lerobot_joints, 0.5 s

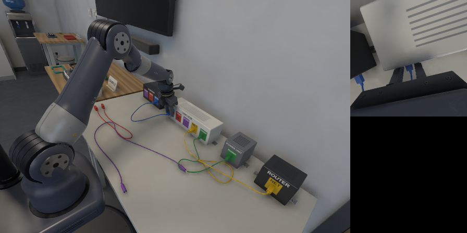R joints -16 48 70 -5 50 20, 627 147 49, 23 -1 -97, -1 -100 1, 30. Torso joints 389. Base. Camera 95 -448 550, 58 60 -55, 76 -65 10
{"j1.pos": -16.1, "j2.pos": 48.2, "j3.pos": 69.5, "j4.pos": -5.4, "j5.pos": 49.6, "j6.pos": 19.7, "grip.pos": 27, "t1.pos": 388.8, "forward.pos": 0.0, "left.pos": 0.0, "turn_left.pos": 0.0}

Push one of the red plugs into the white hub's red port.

{"j1.pos": -16.8, "j2.pos": 43.9, "j3.pos": 73.3, "j4.pos": -5.7, "j5.pos": 49.8, "j6.pos": 20.5, "grip.pos": 27, "t1.pos": 388.9, "forward.pos": -0.4, "left.pos": 0.0, "turn_left.pos": 0.0}
